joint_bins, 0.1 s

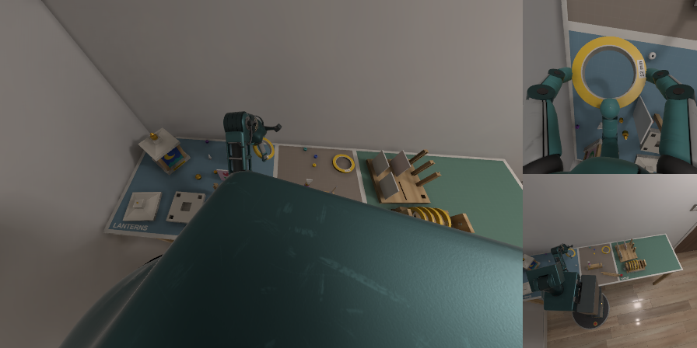R joints 69 30 102 -21 -90 -158, 213 -485 144, -2 -11 -99, 16 98 -11, 86, tips 0 -67 155, 56 32 155, 18 -11 99. Torso joints 664. Base. Head -72 61. Camera 50 -62 740, 15 -46 -88, -95 -31 0

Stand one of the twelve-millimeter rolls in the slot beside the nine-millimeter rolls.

141 132 135 146 116 130 123 128 128 128 128 128 128 128 128 128 128 128 128 128 128 128
